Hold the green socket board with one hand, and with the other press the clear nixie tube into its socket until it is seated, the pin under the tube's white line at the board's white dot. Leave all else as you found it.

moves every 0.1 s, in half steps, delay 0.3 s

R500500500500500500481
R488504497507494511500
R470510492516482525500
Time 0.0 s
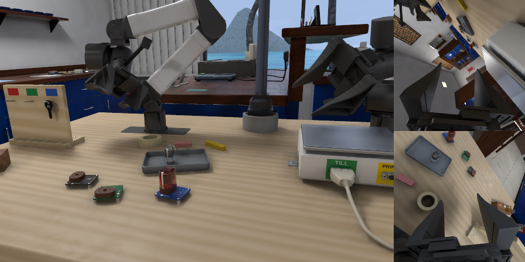C515 R454522421502563422432444453075 L552521403406516471532565431075

R460514475525464546500
R453514451528448564500
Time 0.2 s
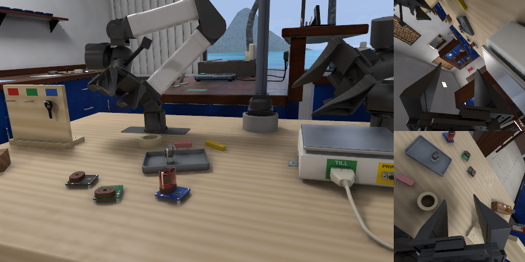C515 R454522421502563422432444453056 L552521403406516471532565431075

R455512425525434580500
R464512407520424588500
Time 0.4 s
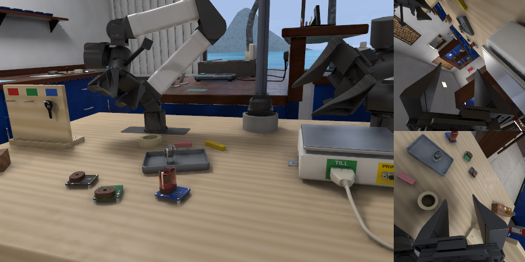C515 R455523421505565424436443448056 L552521403406516471532565431075

R469514396514418591500
R472516388508418591500
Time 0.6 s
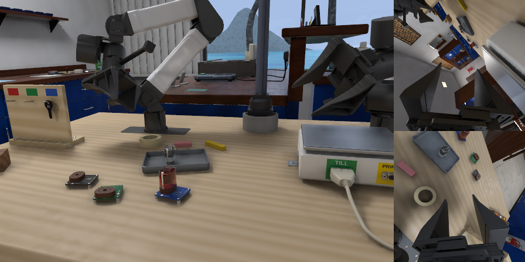C515 R456524418510570429454440434056 L552521403406516471532565431075

R474518382502416590500
R478520378498414590500
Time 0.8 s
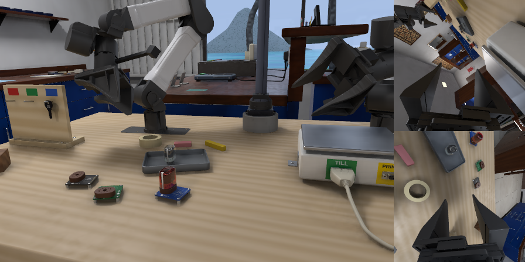C515 R457526410514577437489438422056 L552521403406516471532565431075

R481520372492410590500
R481518366486408589500
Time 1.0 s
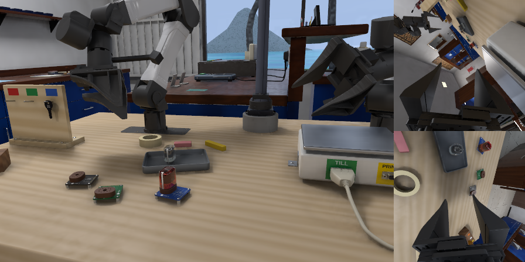C515 R458527405514579441511439421056 L552521403406516471532565431075

R484520361480406589500
R486522357474406588500
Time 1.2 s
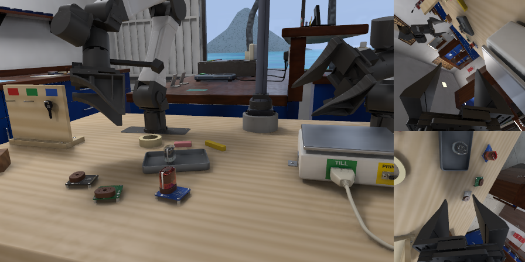C515 R459530395513583446544446428056 L552521403406516471532565431075

R492522353470406586500
R498524352464408584500
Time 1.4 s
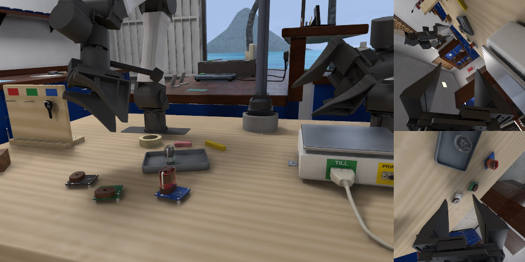C515 R460531389511584447562452438056 L552521403406516471532565431075

R501534368467414576500
R503550398472424564500
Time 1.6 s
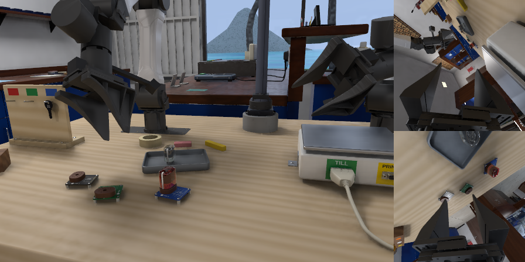C515 R461535378509583445586466461056 L552521403406516471532565431075

R501556428481442549500
R499552452488462531500
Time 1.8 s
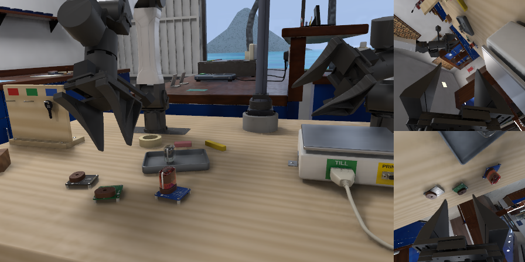C515 R463538370508581442596479483056 L552521403406516471532565431075

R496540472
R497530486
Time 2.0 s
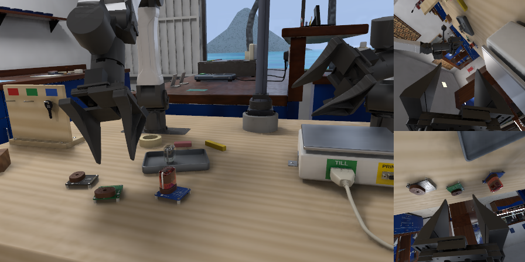C515 R464542365508580440599490499056 L552521403406516471532565431075

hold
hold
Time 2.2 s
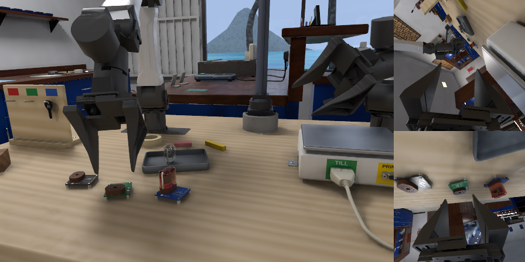C515 R464544363508579439600494505056 L552521403406516471532565431075

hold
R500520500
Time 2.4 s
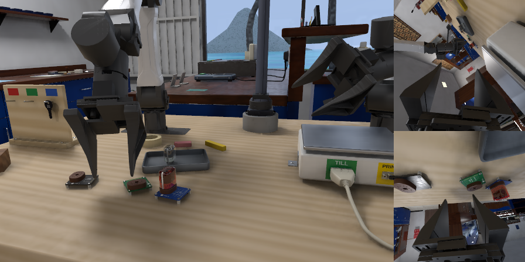C515 R464545362508578438600496508056 L552521403406516471532565431075

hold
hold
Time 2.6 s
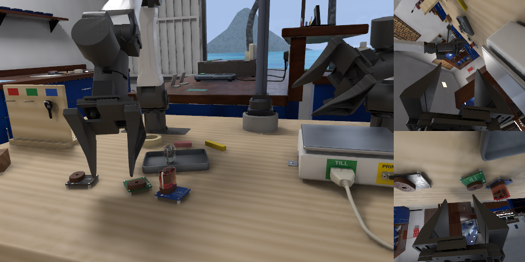C515 R464545361508578437600496508056 L552521403406516471532565431075

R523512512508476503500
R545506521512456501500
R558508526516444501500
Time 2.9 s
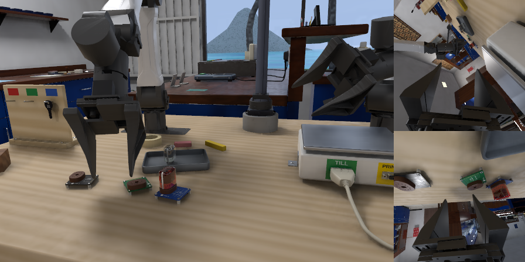C515 R464545361508577437600496508056 L552521403406516471532565431075

R564510530518440499500
R556524534518448499500
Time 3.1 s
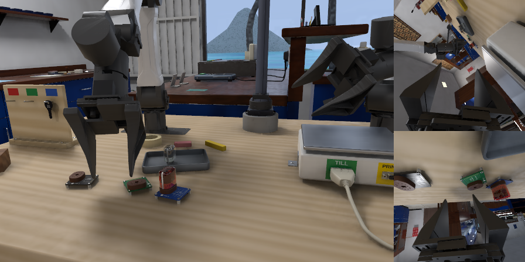C515 R464545361509577437599497510056 L552521403406516471532565431075

R545542539518458499500
R532550532514468499500
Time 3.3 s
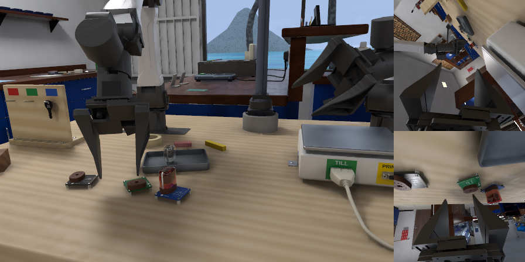C515 R467545363515579441598497521056 L552521403406516471532565431075

R525548518508478499500
R519546515506484498500
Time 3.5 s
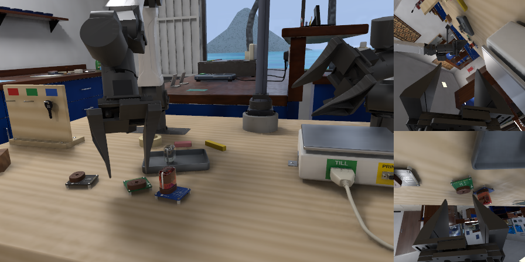C515 R471546364522581446594497534056 L552521403406516471532565431075

R519544513504486498500
R518536507
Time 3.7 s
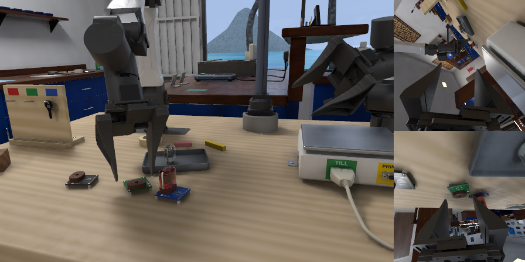C515 R473548365525582448592497538056 L552521403406516471532565431075

R514530503
R512524501
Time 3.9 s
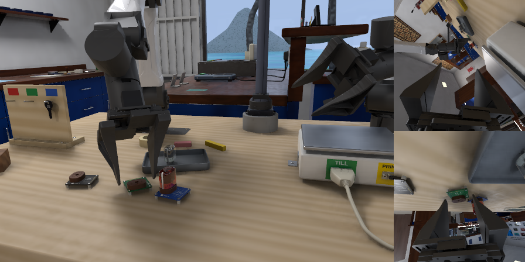C515 R473550366525583450592496539056 L552521403406516471532565431075

R512522501500492498500
hold
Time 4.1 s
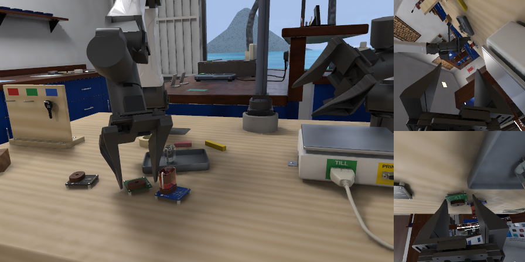C515 R473551367526583450591496541056 L552521403406516471532565431075

hold
R506516498504498500500
R502510496506504500460
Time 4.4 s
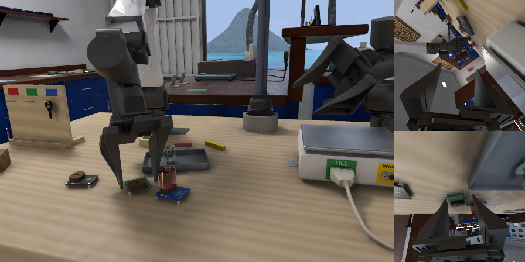C515 R473551367526583450591496541056 L552521403406516471532565431075

R502510496508504503460
R502510496508504503460
R498510494506506502490
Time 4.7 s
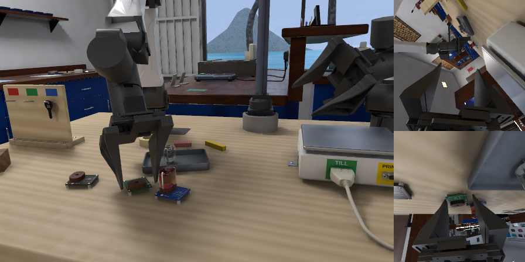C515 R473551367526583450591496541052 L552521403406516471532565431075

R500504502508506503490
R507478521512518501490
